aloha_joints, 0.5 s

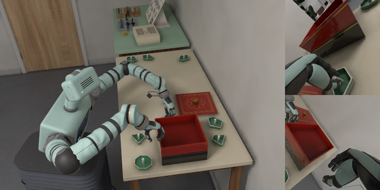R joints 144 79 -96 108 124 -73 53, 555 -149 1038, 0 0 -100, 88 47 0, 22, tips 13 22 105, 17 57 105, 3 56 105. L joints 73 85 -49 108 110 -63 15, 578 258 835, 0 0 -100, -73 68 0, 6, tips 12 -25 105, 18 -42 105, 3 -45 105. Torso joints 101. Base. Camera 723 -1069 1924, -18 80 -57, 98 16 -7
[1.278, 1.477, -0.851, 1.881, 1.921, -1.096, 0.267, 0.07, 0.012, -0.025, 0.105, 0.018, -0.042, 0.105, 0.003, -0.045, 0.105, 2.511, 1.374, -1.680, 1.882, 2.172, -1.283, 0.931, 0.27, 0.013, 0.022, 0.105, 0.017, 0.057, 0.105, 0.003, 0.056, 0.105, 0.101, 0.000, 0.000, 0.000]

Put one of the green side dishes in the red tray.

[1.304, 1.488, -0.841, 1.878, 1.963, -1.124, 0.273, 0.00, 0.013, -0.034, 0.102, 0.017, -0.040, 0.105, 0.004, -0.043, 0.104, 2.511, 1.375, -1.680, 1.883, 2.172, -1.283, 0.932, 0.27, 0.013, 0.022, 0.105, 0.017, 0.056, 0.105, 0.003, 0.056, 0.105, 0.101, 0.000, 0.000, 0.000]
